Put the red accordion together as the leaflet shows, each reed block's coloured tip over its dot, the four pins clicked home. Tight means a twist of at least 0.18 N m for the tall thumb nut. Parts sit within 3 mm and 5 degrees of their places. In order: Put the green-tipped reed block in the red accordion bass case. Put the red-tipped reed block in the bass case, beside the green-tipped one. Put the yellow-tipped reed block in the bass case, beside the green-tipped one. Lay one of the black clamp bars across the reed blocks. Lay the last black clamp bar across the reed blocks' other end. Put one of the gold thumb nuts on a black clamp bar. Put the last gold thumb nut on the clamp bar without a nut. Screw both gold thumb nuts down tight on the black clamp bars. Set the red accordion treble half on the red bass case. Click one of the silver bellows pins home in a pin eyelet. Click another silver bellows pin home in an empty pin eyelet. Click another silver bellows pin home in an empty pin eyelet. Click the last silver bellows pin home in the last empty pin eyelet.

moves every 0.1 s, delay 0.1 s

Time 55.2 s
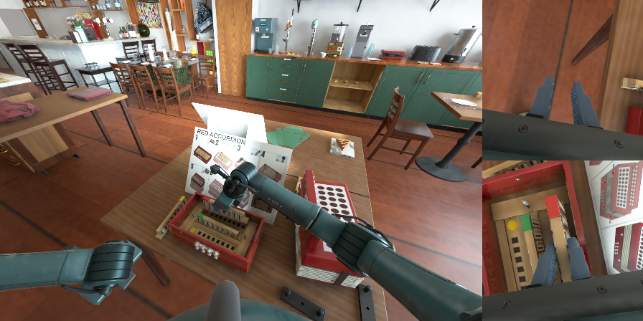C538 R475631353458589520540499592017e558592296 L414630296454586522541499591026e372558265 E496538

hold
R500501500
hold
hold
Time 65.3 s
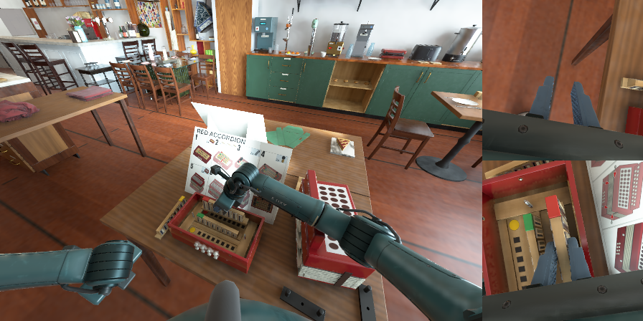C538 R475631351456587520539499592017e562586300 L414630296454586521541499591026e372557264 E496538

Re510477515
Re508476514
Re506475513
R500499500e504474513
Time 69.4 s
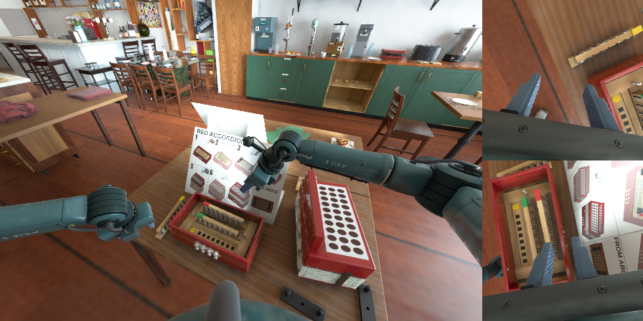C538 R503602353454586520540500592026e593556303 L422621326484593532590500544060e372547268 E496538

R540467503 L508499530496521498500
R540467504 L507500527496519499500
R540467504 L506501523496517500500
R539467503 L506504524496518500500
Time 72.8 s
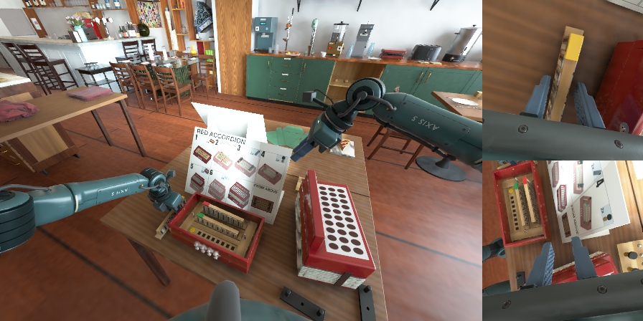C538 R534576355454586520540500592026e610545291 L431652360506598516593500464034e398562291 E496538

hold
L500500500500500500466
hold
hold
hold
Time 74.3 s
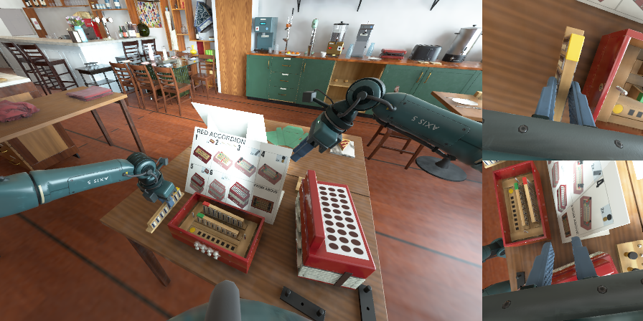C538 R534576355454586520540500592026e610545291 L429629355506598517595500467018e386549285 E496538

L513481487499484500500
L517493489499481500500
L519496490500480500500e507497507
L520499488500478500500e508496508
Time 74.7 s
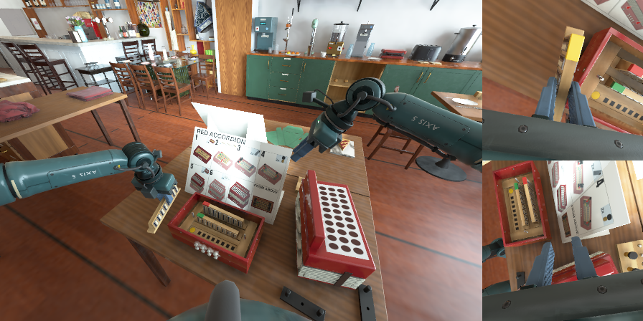C538 R534576355454586520540500592026e610545291 L435622349502599517600500491018e386546286 E496538

R500500500 L521499488500477500500
L519499489500480500500
L517498491500482500500
L518499489500480500500
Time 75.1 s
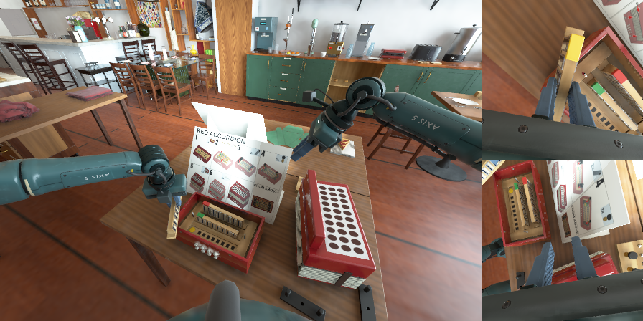C538 R534576355454586520540500592026e610545291 L443621344496598517598500522018e390546290 E496538

L521499488500477500500
L521499488500478500500
L519499489500480500500
L518499489500480499500
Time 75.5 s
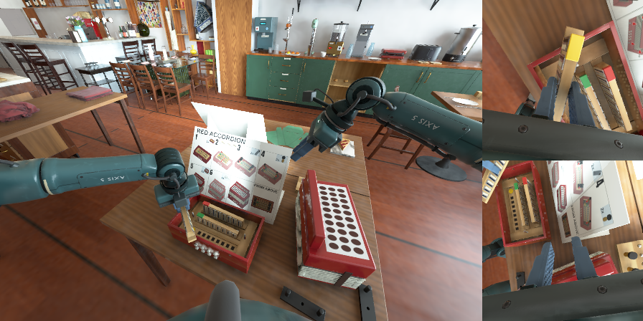C538 R534576355454586520540500592026e610545291 L452621340491598515586500551018e395547293 E496538

L519499489500479499500
L523498487500476500500
L526499485500472500500
L526504485500472500500
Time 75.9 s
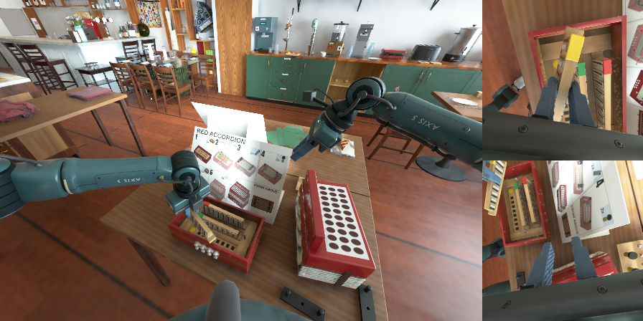C538 R534576355454586520540500592026e610545291 L461620334487599511565500576018e403549298 E496538

L522510487500475500500
L513518492500485500500e515510505
L505523497e507510501
L501516499e503506500
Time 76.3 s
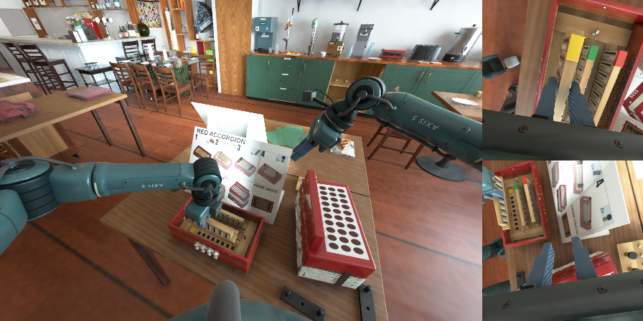C538 R534576355454586520540500592026e610545291 L468626330484598506540501592018e409554300 E496538

hold
hold
hold
hold
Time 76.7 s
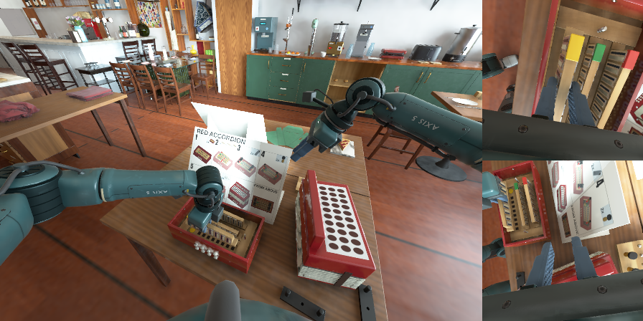C538 R534576355454586520540500592026e610545291 L468629330484599507540500591018e409555300 E496538

hold
L500507501499500497500
L500515501498500495500
L499518501498500496500
L500515501499500497500
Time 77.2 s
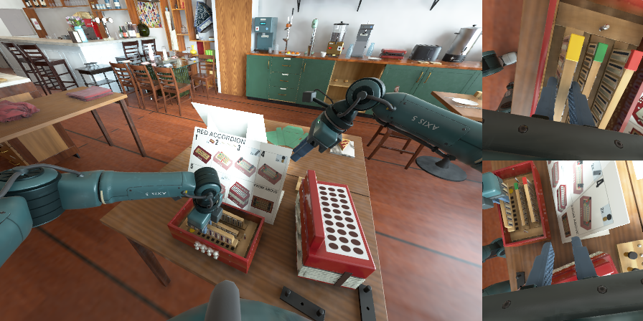C538 R534576355454586520540500592026e610545291 L469633330488599505540500591018e408558299 E496538

L500512500
L499510500
L498506500
L498502501
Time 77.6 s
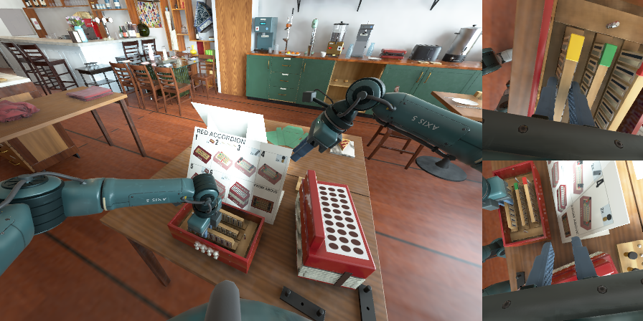C538 R534576355454586520540500592026e610545291 L468638330490599504540500591018e408560298 E496538

hold
hold
L500501500500500501500
L500503500501500502500
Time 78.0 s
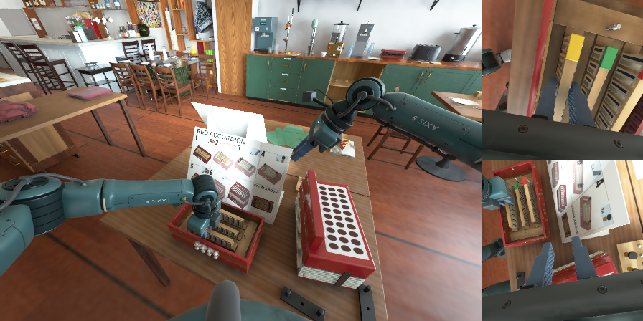C538 R534576355454586520540500592026e610545291 L468639330490599504540500591018e408560298 E496538

L501505500502500503500
L501504500501500503500
hold
L500501500
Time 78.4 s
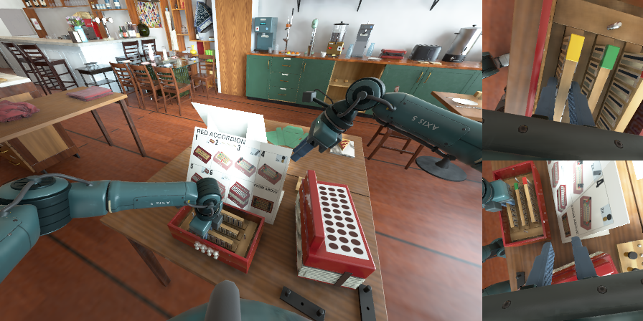C538 R534576355454586520540500592026e610545291 L468640330486599506540501591018e411561299 E496538

hold
hold
L500499500500500500500
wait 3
L500500500500500500510
L500500500500500500509
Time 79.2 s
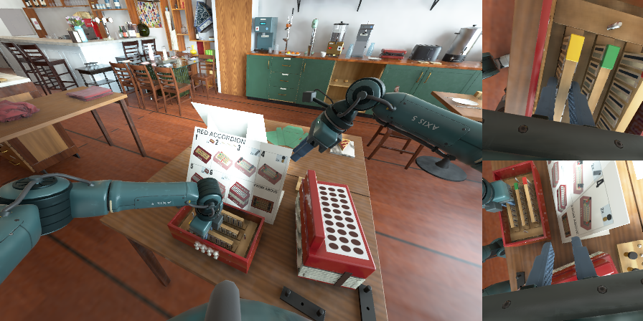C538 R534576355454586520540500592026e610545291 L468640330486599506540500591018e410561299 E496538

hold
hold
hold
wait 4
L500490500
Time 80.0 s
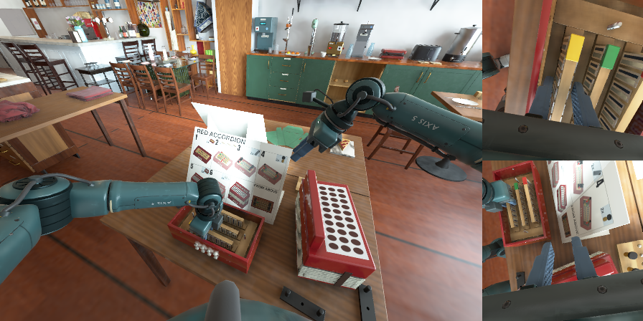C538 R534576355454586520540500592026e610545291 L468640330486599506540500591027e410561299 E496538

L500479500
L500469500
L500465500
L500467500
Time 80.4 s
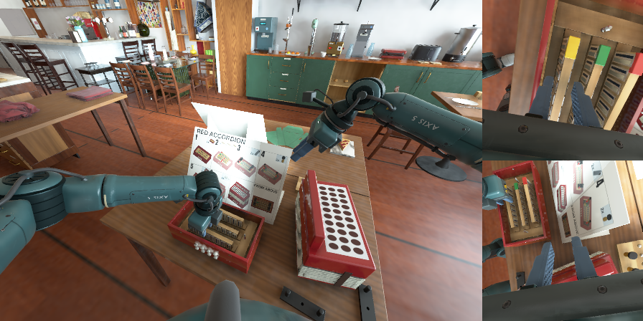C538 R534576355454586520540500592026e610545291 L468631330486599506540500591027e408555299 E496538

L500475500
L500486500
L500495500
hold
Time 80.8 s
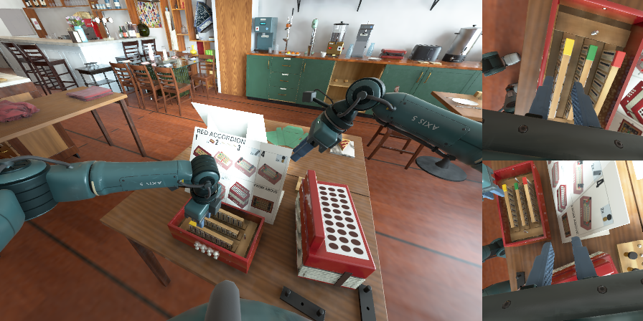C538 R534576355454586520540500592026e610545291 L468622331486599506540500591027e407552300 E496538

hold
B496498496
B486491484
B472483468
B460477455
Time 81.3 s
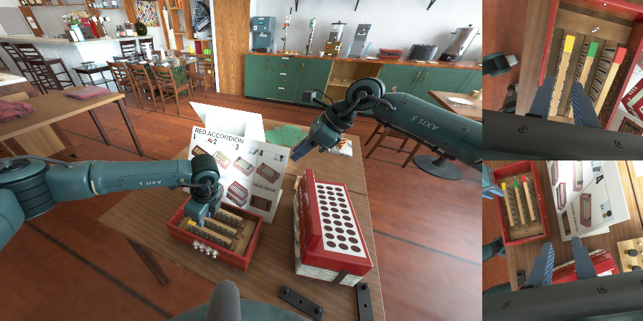C538 R534576355454587519540500592026e613545286 L468622330486599505540501591027e411552298 E496538

B455475450
B459477454
B470483465
B485491482
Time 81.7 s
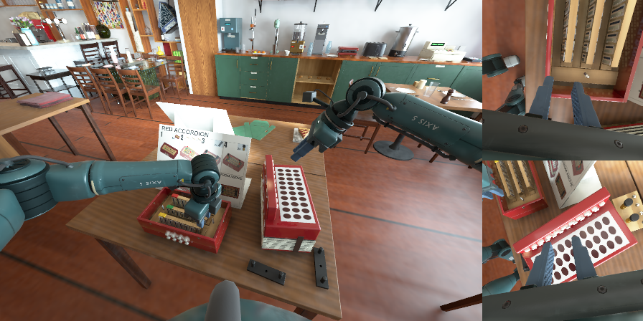C538 R534576355454586520540500592026e611545289 L468621331486599506540500591027e408552300 E496538

hold
hold
hold
hold
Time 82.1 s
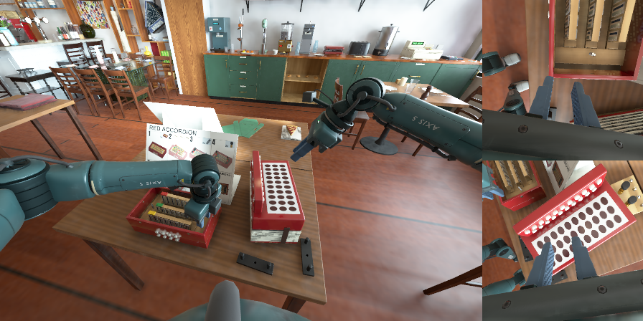C538 R534576355454586520540500592026e610545290 L468622330486599506540501591027e407552299 E496538

hold
hold
L503501491501506501540
L507502481502512502540
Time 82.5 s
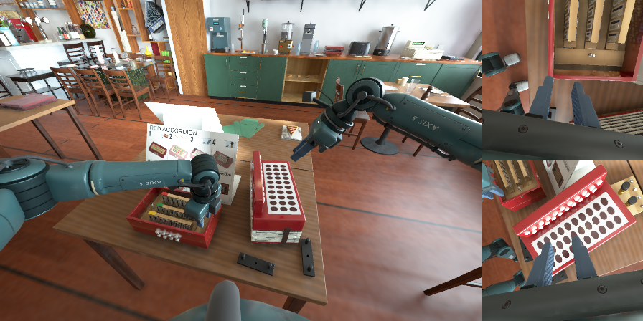C538 R534576355454586520540500592026e610545291 L468622330486599506541500591027e407552299 E496538

L512503472503518504540
L515505466503522505540
L517506466503525505540
L517507471504525504540
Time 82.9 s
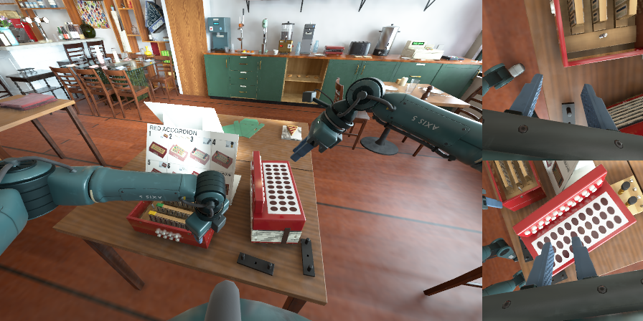C538 R534576355454586520540500592026e610545291 L473623318483597515565500576063e410552301 E496538

L516507478504521503540
L515507485503517503533
L516508488503518503500
L519510490504520502500e520499506
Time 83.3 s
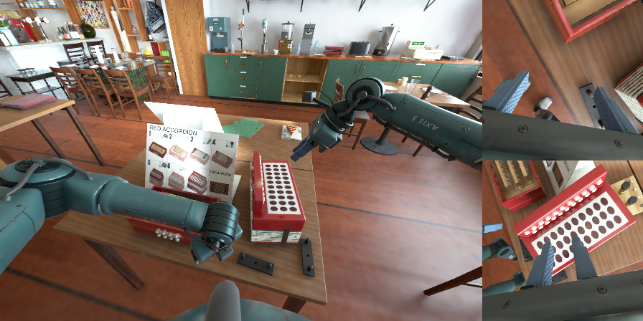C538 R534576355454586520540500592026e610545291 L480626309485596525585500553099e417554303 E496538

L520511492504521502500e521500505
L521511496504520502500
L520511498504518501500
L520511501504517500500
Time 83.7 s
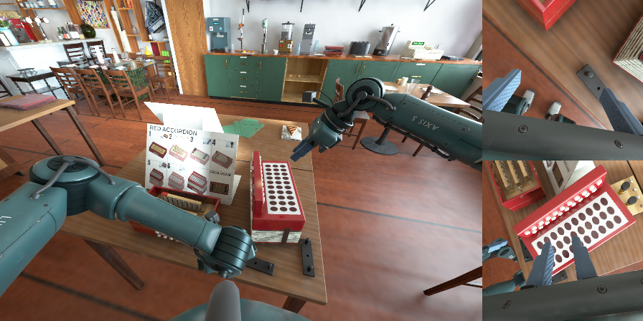C538 R534576355454586520540500592026e610545291 L489631306491593535597500525110e425555305 E496538

L523513506505520501500
L529517510505523501500
L532520514506525500500e519502502
L531520516506524499500
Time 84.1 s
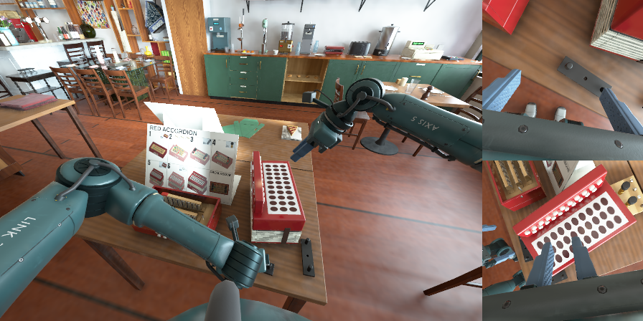C538 R534576355454586520540500592026e610545291 L500637309502590543600500495110e433557305 E496538

L526516515505519499500
L519511510503514499500
L510506506
hold
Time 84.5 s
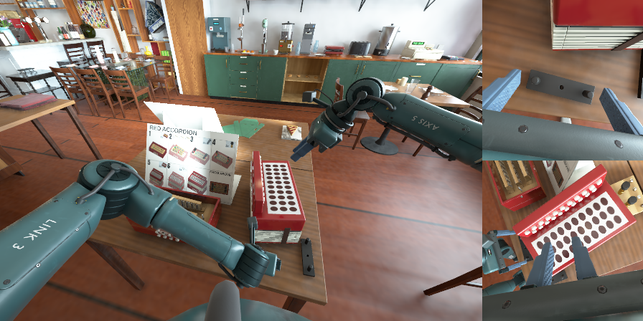C538 R534576355454586520540500592026e610545291 L509643314515587546595500470110e438558305 E496538

L500500500500500500500
hold
L499501500
L499508499500501500500
L498516497500502500500
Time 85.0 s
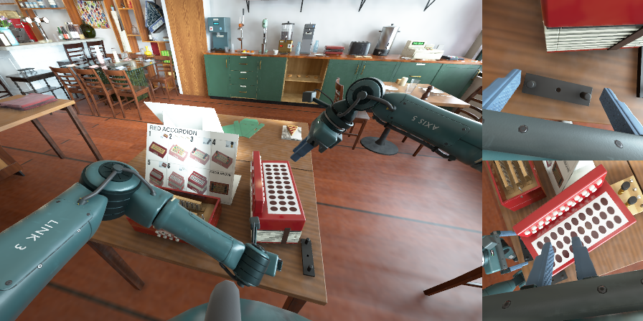C538 R534576355454586520540500592026e610545291 L510644315515587546595500469110e438559305 E496538

L499520497
L499519499e503510497
L500512500
hold
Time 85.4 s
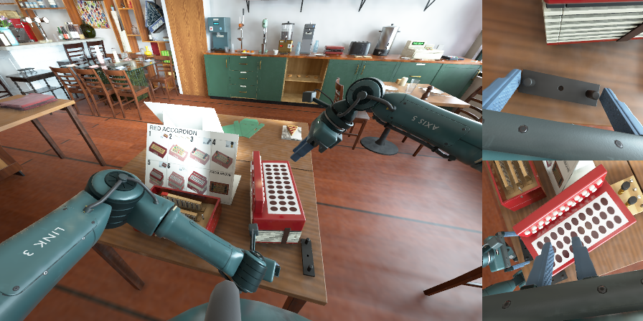C538 R534576355454586520540500592026e610545291 L509652314516587546595500467110e439563304 E496538

hold
hold
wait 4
L499500501500500500460
L499500500500500500460
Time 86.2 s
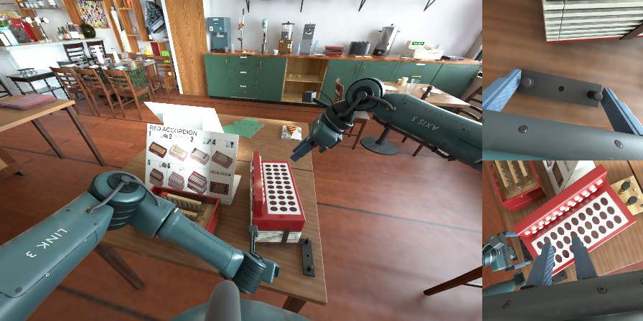C538 R534576355454586520540500592026e610545291 L509652314516587546595500467110e439563304 E496538

L500500500500500500460
L500500500500500500460
L500500500500500500490
L500500500500500500490
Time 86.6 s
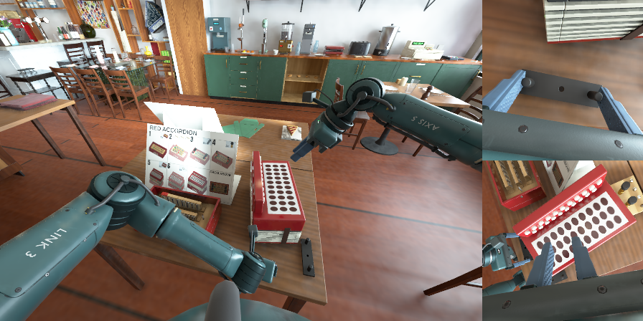C538 R534576355454586520540500592026e610545291 L509652314516587546595500467099e439563304 E496538

L500500500500500500490
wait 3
L500487500
L498474500500499500500
L489463500500495500500e488475506
L478461499500490500500e482474505
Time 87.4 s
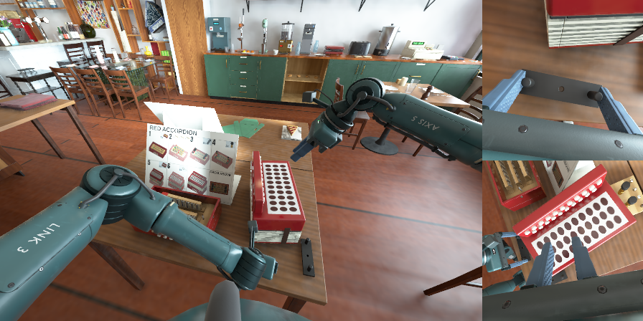C538 R534576355454586520540500592026e610545291 L507643314514587546595500470099e436557305 E496538

L463466499500483500500e473479502
L450475499500477500500e466487498
L444480501500474500500e462490495
L444482504500473500500e462492492
